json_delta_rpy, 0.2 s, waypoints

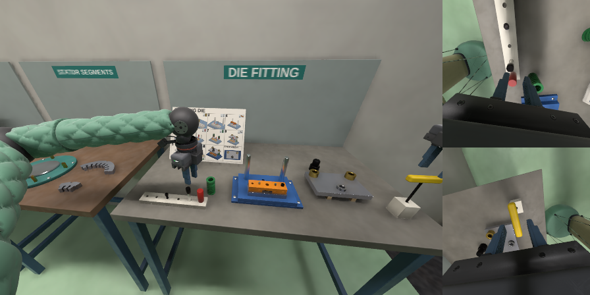R 602 -561 202, 0 0 -100, -100 -5 0, 44. L 539 187 121, 0 0 -100, 96 -27 0, 30. Base. Camera 149 13 474, 86 14 -48, 16 -99 0

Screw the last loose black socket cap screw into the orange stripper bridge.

{"right": {"position": {"x": 0.1, "y": 0.1, "z": 0.7}, "rotation": {"roll": -0.6, "pitch": -0.1, "yaw": 0.0}}, "left": {"position": {"x": -10.4, "y": 54.0, "z": 1.8}, "rotation": {"roll": 0.1, "pitch": 0.0, "yaw": 25.7}}, "base": {"forward": 0.1, "left": 0.2, "turn_left": 0.0}}
